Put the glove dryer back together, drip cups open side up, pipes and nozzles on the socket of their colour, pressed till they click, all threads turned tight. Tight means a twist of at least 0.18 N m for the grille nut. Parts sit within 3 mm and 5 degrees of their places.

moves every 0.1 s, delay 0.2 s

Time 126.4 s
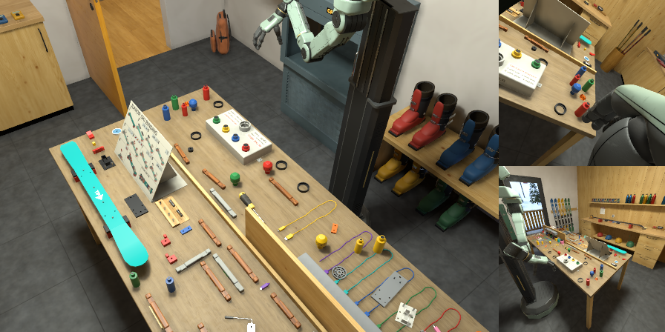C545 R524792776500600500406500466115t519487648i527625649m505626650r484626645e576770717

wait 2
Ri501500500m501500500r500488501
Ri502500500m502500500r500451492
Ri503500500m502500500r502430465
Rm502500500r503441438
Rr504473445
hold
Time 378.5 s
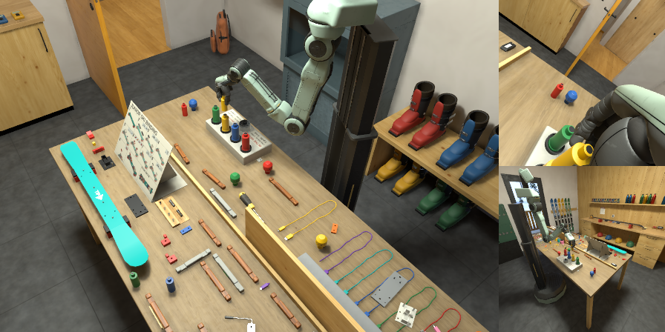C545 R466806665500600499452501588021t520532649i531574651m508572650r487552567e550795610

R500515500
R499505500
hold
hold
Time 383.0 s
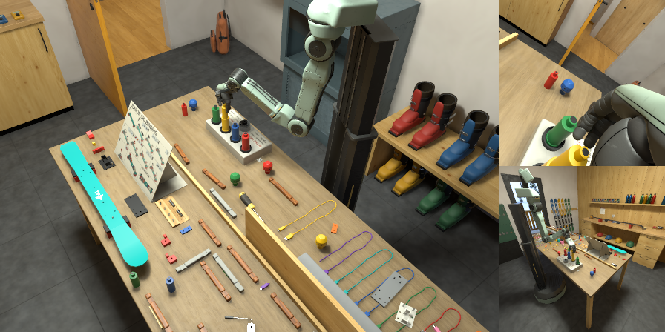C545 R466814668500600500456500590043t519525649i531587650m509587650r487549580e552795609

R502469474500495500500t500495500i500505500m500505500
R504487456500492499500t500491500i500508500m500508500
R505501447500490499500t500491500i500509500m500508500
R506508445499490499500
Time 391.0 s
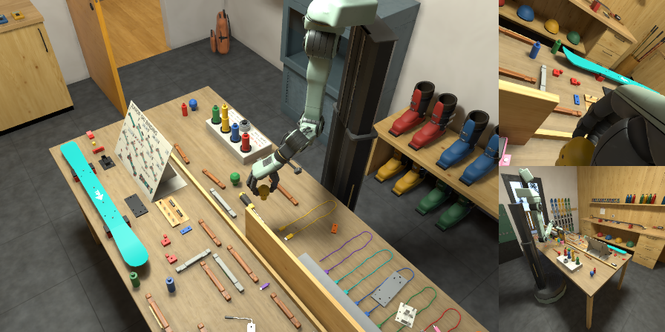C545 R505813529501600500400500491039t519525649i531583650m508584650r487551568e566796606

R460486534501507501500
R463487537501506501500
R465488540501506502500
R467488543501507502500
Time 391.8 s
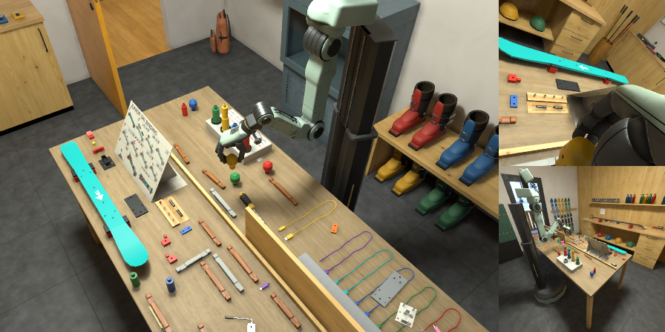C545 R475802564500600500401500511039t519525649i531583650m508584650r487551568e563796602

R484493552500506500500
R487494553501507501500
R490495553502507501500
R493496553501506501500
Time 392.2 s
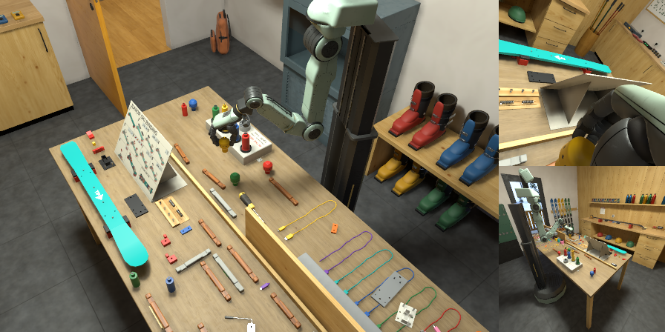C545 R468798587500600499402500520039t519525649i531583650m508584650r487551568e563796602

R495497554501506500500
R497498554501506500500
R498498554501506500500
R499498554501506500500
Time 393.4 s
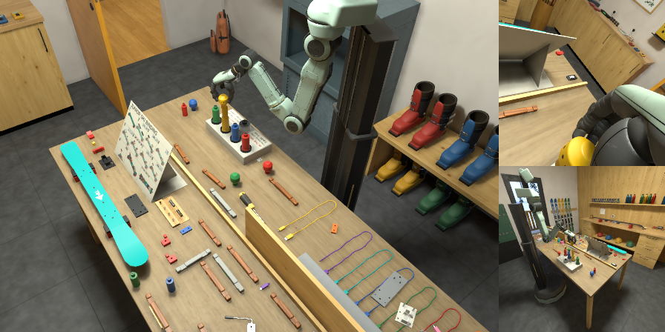C545 R466795659500600499410500544039t519525649i531583650m508584650r487551568e548794614

R500517513
R500513502
R500504499t500510498i500496499
Rt500509498m500495498
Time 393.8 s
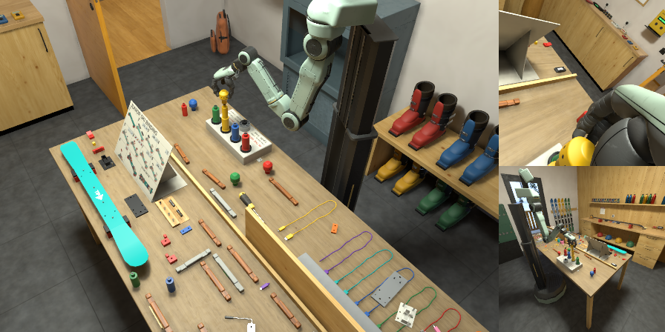C545 R466800668500600500411500547039t519525649i531583650m508584650r487551568e548794616

Rt500508499i500497500
hold
hold
hold
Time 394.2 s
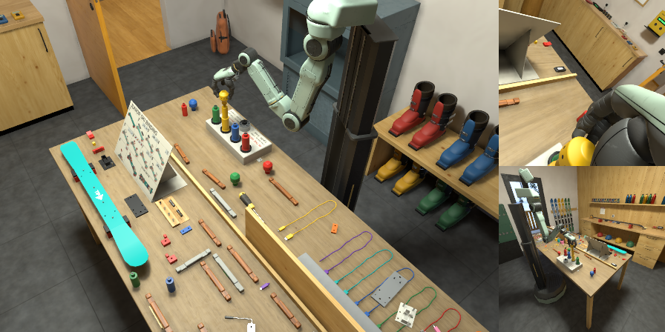C545 R466800668500600500412500547039t519525649i531583650m508584649r487551568e549794615

R500500499t500512498i499495499m500494498
R500502500t501522495i498491498m499489497r500500501
R500504500t502531491i498486496m499485495
R500506500
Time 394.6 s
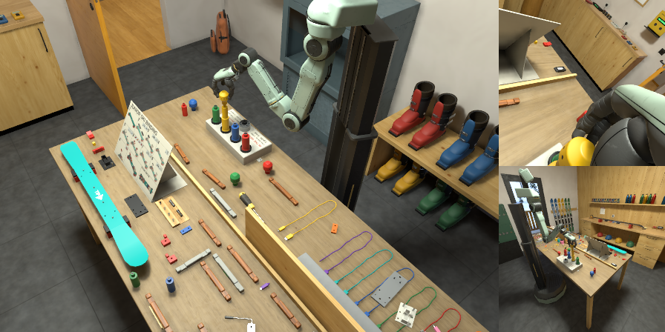C545 R466800668500600500412499547039t519526649i531583650m508583649r487551568e549794615

R500507500t503532491i499484496m500483494r500500499
R500507500
hold
R501502499t503534490i497484496m499482494
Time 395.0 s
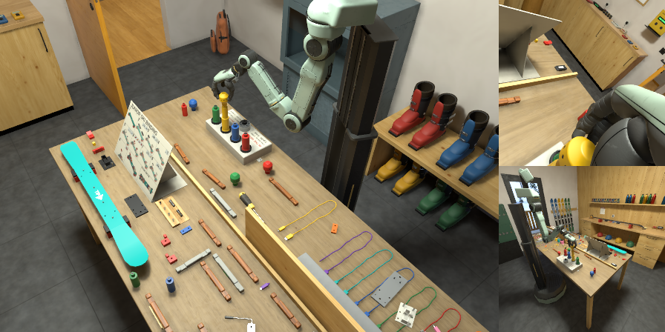C545 R466803668500600500412499547037t519526649i531582650m508583649r487551568e550795614

Rt504538488i497482495m499480493
Rt504542486i497480494m499478492
R500503500t505544484i497479493m499478491
R500509500
R500515500
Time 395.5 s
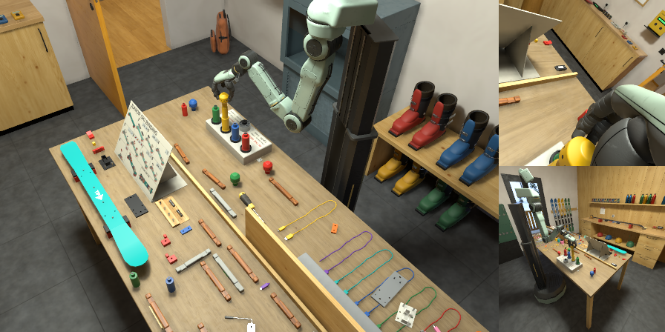C545 R466803668499600501412499547037t519526649i531582650m509583649r487551567e550795614

R500518500
R500521499
R500519499
R500518499
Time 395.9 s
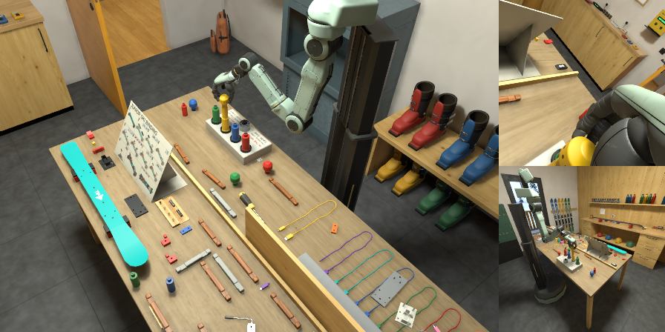C545 R466806668498600501412498547037t519527648i531582649m508583649r487551567e552795613

R499513500
R500508500
R500503499
R500499499
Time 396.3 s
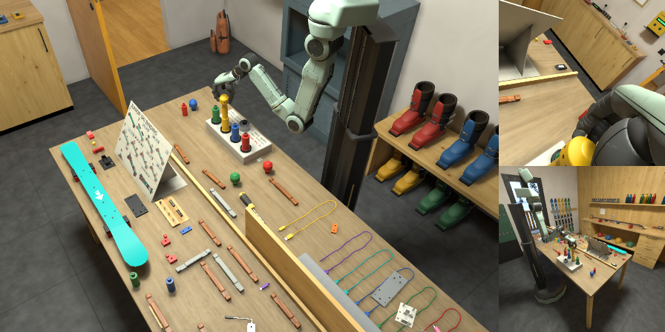C545 R466806668499600501412499547037t519527648i531582649m508583649r487551567e551795613

R500498499
Rt505541486i498480495m499480493
Rt505542485i498480494
Rt505544484i497479494m499478492
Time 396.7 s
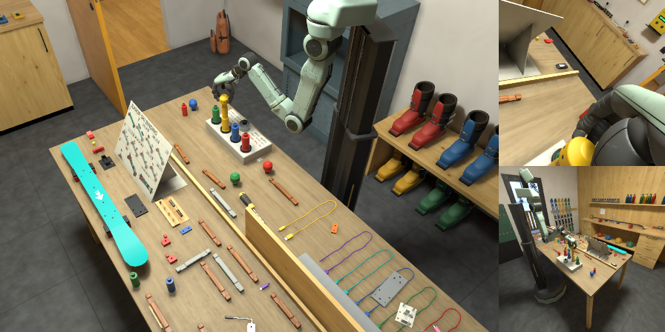C545 R466805668500600500412500547037t519526649i531582649m508583649r487551567e551795613

Rt503534489i498484495m499483494
Rt501512498i499494499m500494498
R500500500t500499500i501500500m500501500
Ri500501500
Ri500501500m500501500
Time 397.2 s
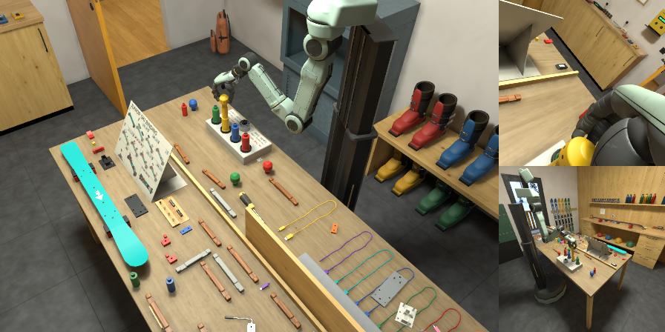C545 R466805668499600500412499547039t519525649i531583650m508584650r487551567e551795613

Rt500500499i500501500
Rt500498500i500503500m500503500
Rt500495500i499507500m500507500r500499503
Rt501493500i499509500m500510500r500497507
Rr500497508
Rt500498500m500503500r500499507
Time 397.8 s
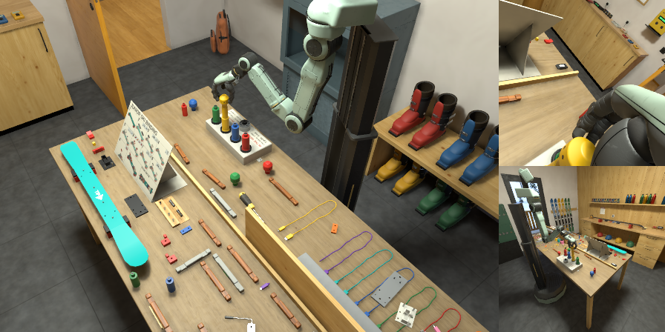C545 R466805668500600500412500547050t519521649i531589650m508590650r487551569e551795613

Rr500500505
hold
R500498499r500500502
R500489499
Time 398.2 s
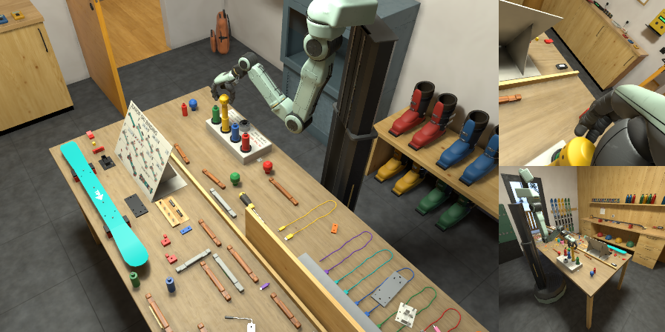C545 R466805668500600500412500547058t519517649i531594650m508595650r487548578e551795613

R500478498t500502500i500498500m500498500r500500501
R501473488500495500500t500505500i500495500m500495500
R501474475500489499500t500505500i500495500m500495500
R502483461500484499500t501500500i500499500m500499500
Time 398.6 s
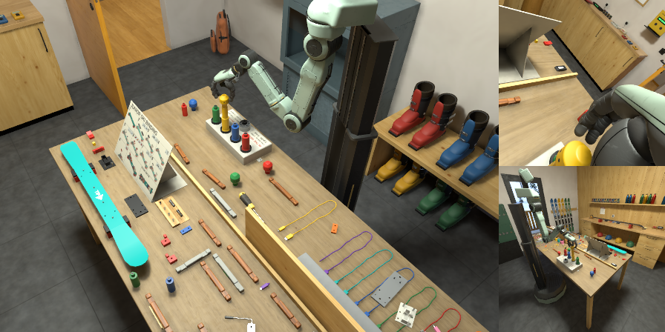C545 R466799667499600500411499546056t519518649i531593650m508594650r487548579e548794615

R503494450499480500500t501509499i500495499m500496499r500500499
R503501445499477500500t500501500i500499500m500499500r500500501
R504503445499477500500t500502500i500498500m500498500r499500500
R506504446499477500500i500501500r500500501
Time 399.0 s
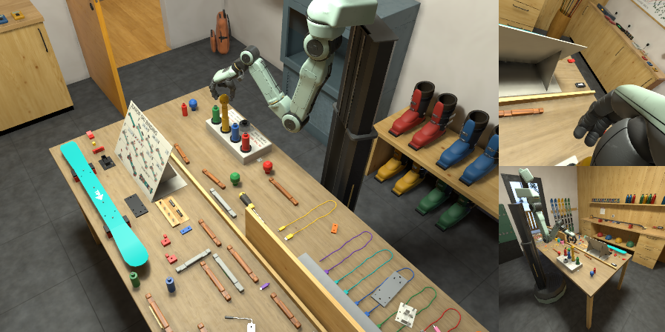C545 R467793645500600501401500517043t520526648i531587650m508588649r487548579e550795612

R509505447499477500500t500499500i500501500
R511505447499476500500
R512505447499476500500m500501500
R513506447499477499500
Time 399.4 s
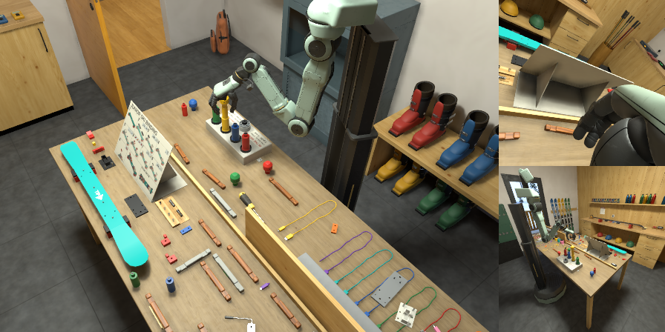C545 R469794624499600501401500486045t520524648i531588650m508588650r487548580e557796606

R514506448498477499500
R515506448498476500500
R516506448499476500500
R519507449499477500500
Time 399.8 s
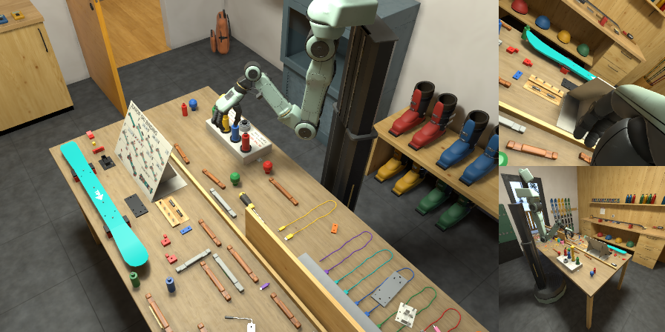C545 R475797601500600501412500452046t520523648i531589650m508589650r487548580e562796603

R520507450498477500500
R522507450498478499500
R524507452499479499500
R527506454499479500500
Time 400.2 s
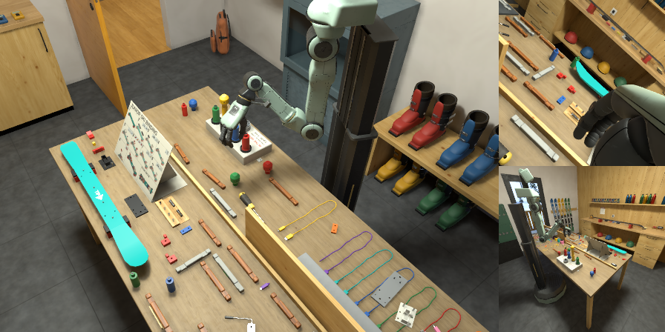C545 R483800579500600501434500425046t520523648i531589650m508589650r487548580e566796603

R530506455498480500500
R534507457498481499500
R536507459499482499500
R537506461499484500500
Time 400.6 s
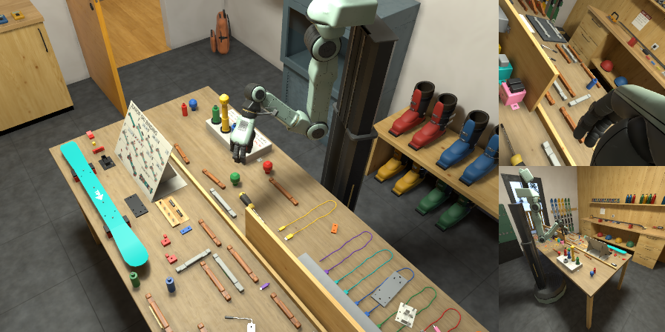C545 R496802558500600501460501408046t520523648i531589650m508589650r487548580e570796604

R539506463498485500500
R541506466498486499500
R541506468499487499500
R542507471499488499500
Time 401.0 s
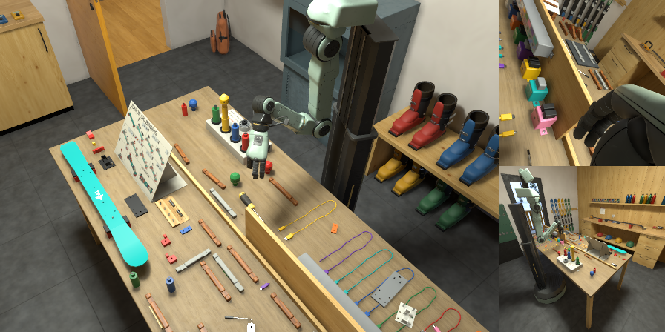C545 R512805541499600501484501401046t520523648i531589650m508589650r487548580e573796609

R544507473499488499500
R545508475498489499500
R546510478498490499500
R547511483499491499500
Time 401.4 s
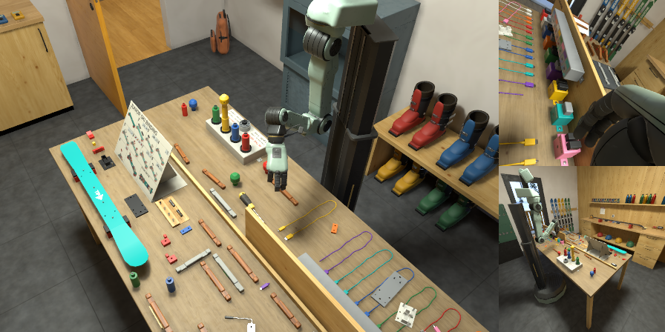C545 R531808529499600501502501400046t520523648i531589650m508589650r487548580e573795614

R547513489499492499500
R546515496499494499500
R544516503499496499500
R542517508499497499500
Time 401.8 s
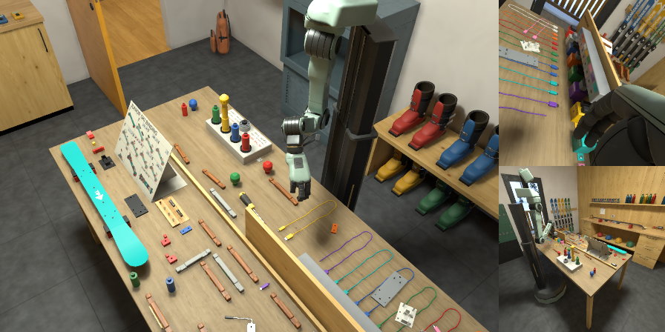C545 R551813522499600501515501401046t520523648i531589650m508589650r487548580e572794623

R539518512
R536518514
R531516513
R525514510
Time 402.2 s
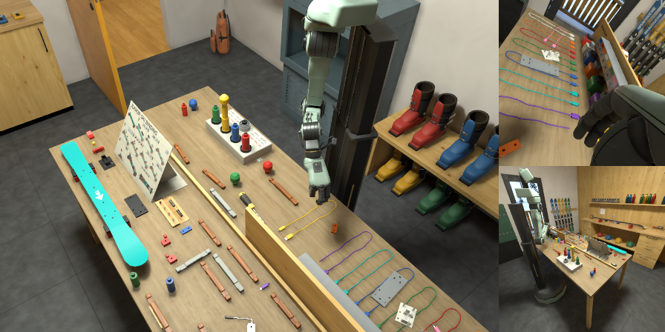C545 R569820525499600500519500402046t520523648i531589650m508589650r487548580e567791636

R516509506
hold
hold
hold
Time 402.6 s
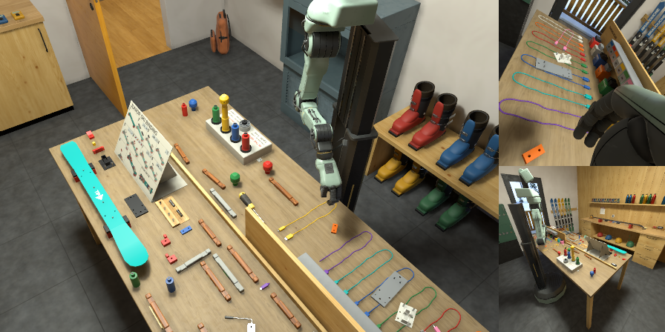C545 R579825529500600500519500402046t520523648i531589650m508589650r487548580e561789641

B499500498
B496500492
B492500484
B488500477
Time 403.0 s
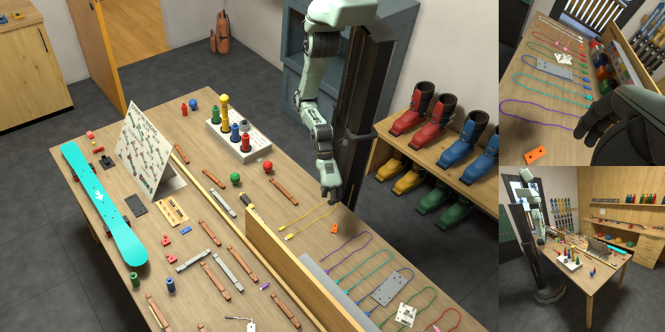C545 R578825529500600500518500402046t520523648i531589650m508589650r487548580e562789641

B484500470
B481501464
R500500500 B478501457
B475501453
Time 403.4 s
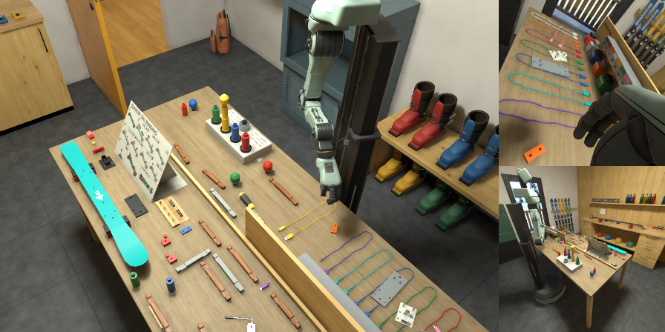C545 R578825531500600500510500401046t520523648i531589650m508589650r487548580e572789644

B472501449
B470502444
B468502440
B467502439
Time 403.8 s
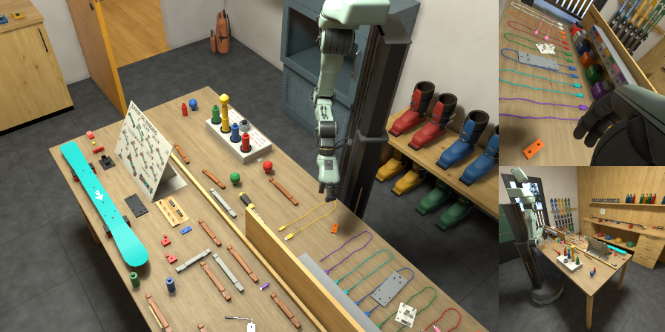C545 R578825534500600500495500400046t520523648i531589650m508589650r487548580e591789647

B466502437
B466502435
B465502434
B465502434
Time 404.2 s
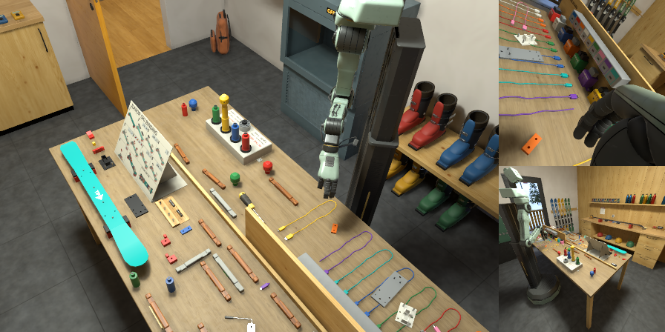C545 R579825538500600500476500403046t520523648i531589650m508589650r487548580e614789646

R500500500 B466502436
B467502438
B469502442
B471502445
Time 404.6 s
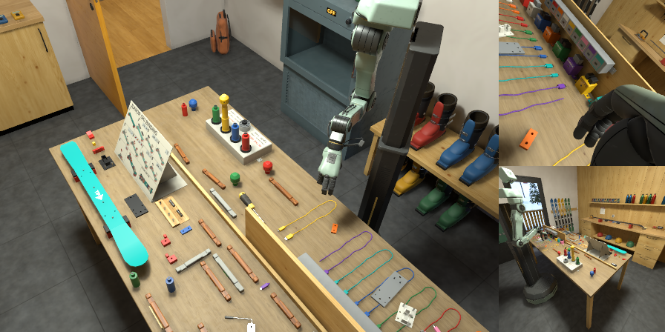C545 R581825542500600500456500410046t520523648i531589650m508589650r487548580e636789641

B473502449
B475502454
B478501460
B481501467
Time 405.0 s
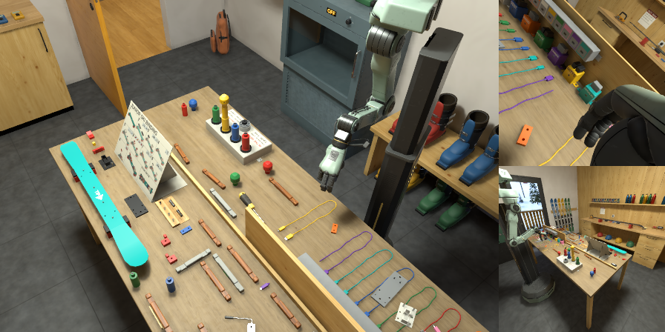C545 R583825545500600500440500420046t520523648i531589650m508589650r487548580e654789633

B485501472
B489501478
R500500500 B492501485
B496501492
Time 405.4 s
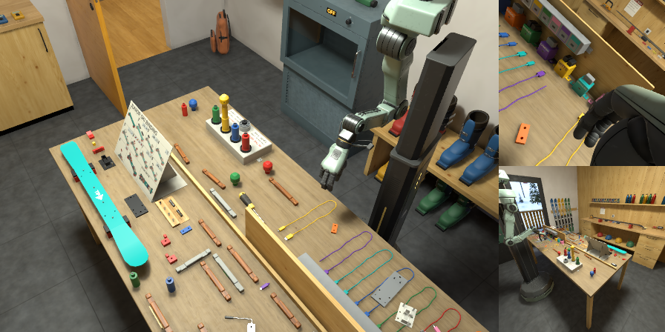C545 R584825546500600500434500425046t520523648i531589650m508589650r487548580e663789628

B500501497
B505501496
B509501493
B514501490
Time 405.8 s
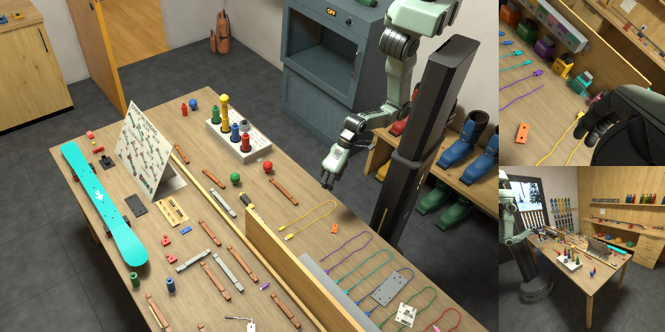C545 R584825546500600500432500426046t520523648i531589650m508589650r487548580e663789628

B519500487
B524500483
B528500481
B532500478
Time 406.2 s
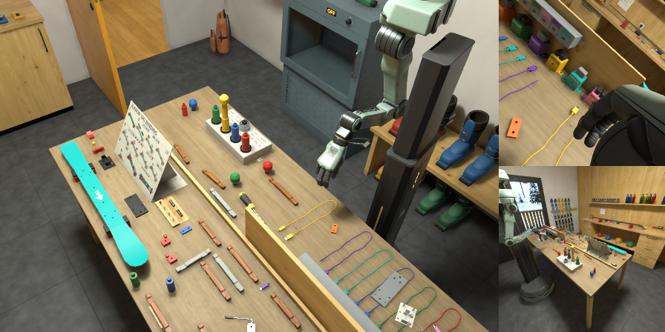C545 R578825553500600500431500428046t520523648i531589650m508589650r487548580e658789633

B536499475
B540499473
B544499472
B548498470
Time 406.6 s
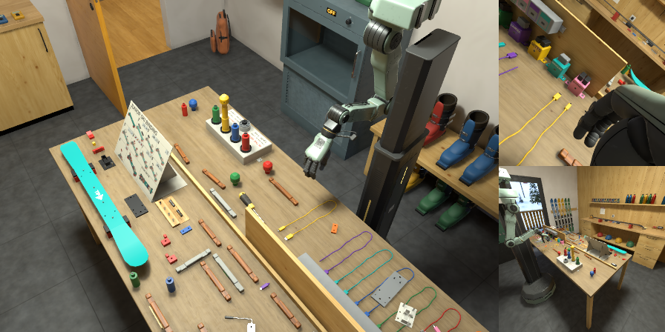C545 R565825567500600500427500432046t520523648i531589650m508589650r487548580e650789643

B551498468
B553498469
B556498468
B559497467
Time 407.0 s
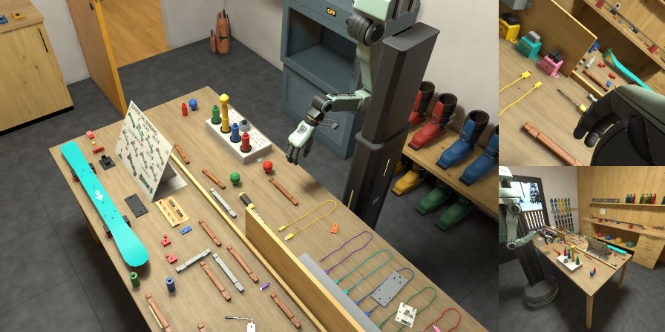C545 R548825590500600500421500439046t520523648i531589650m508589650r487548580e638789659

B560497466
B562497467
B564497468
B564497467
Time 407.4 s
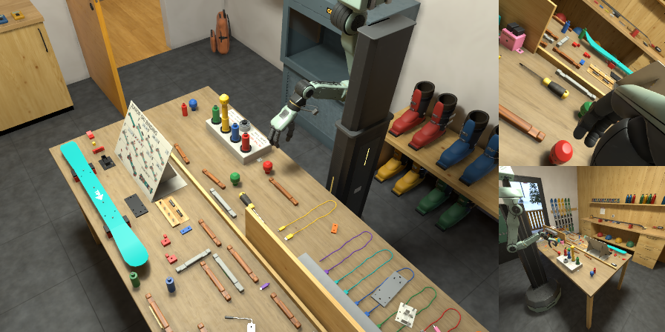C545 R528825623500600500414500448046t520523648i531589650m508589650r487548580e627789678

R500500501 B564497467
B565497467
B565498468
B564498468
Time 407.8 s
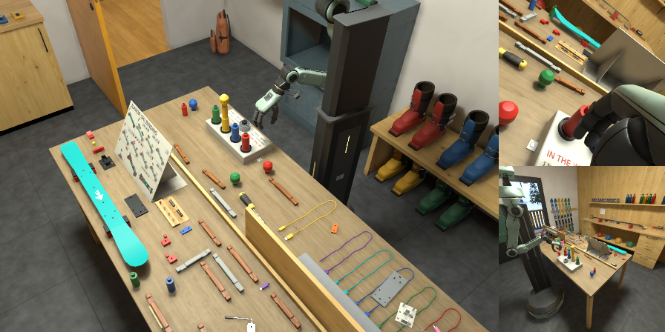C545 R514825653500600500410500457046t520523648i531589650m508589650r487548580e616789701

B563497466
B562497467
B561498470
B559498471
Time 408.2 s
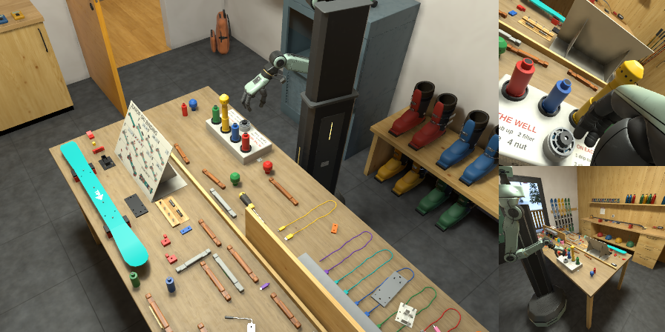C545 R501825688500600500406500467046t520523648i531589650m508589650r487548580e609789724

B556498470
B553498472
B551498474
B548498476
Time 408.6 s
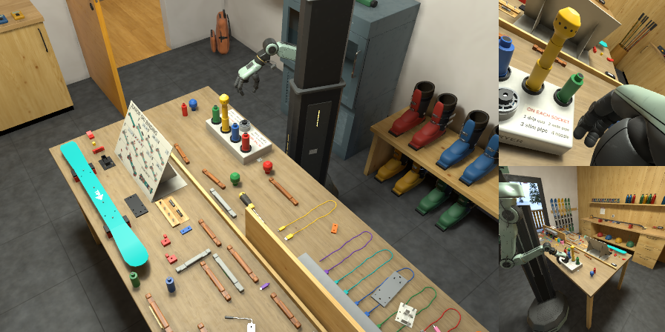C545 R493825724500600500403500477046t520523648i531589650m508589650r487548580e604789746

B545499478
B541499480
B537499480
B533499482
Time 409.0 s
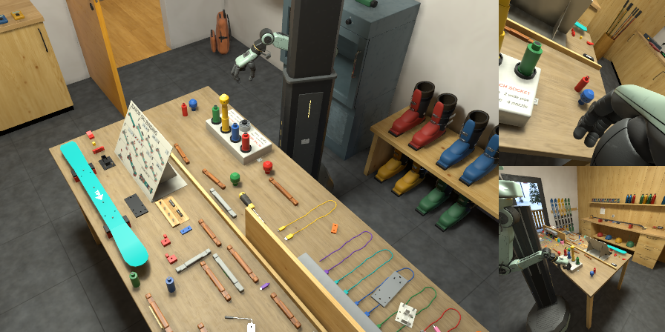C545 R489825747500600500401500483046t520523648i531589650m508589650r487548580e602789763

R500500498 B528499486
B524499489
R500500499 B520499492
B515499494
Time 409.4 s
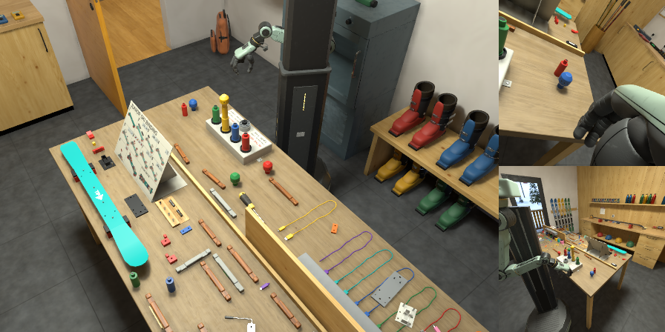C545 R488825765500600500401500489046t520523648i531589650m508589650r487548580e601789775

B510499496
B506499497
hold
hold
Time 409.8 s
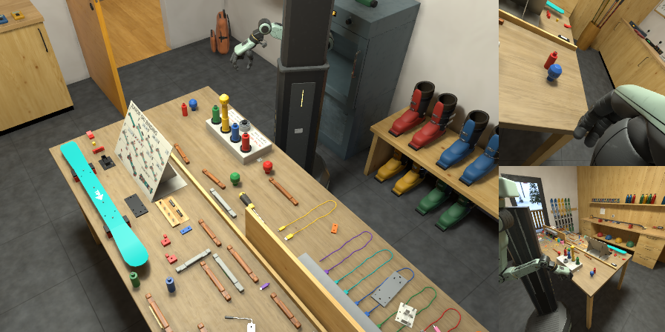C545 R487825773500600500400500491046t520523648i531589650m508589650r487548580e601789779

hold
hold
hold
hold
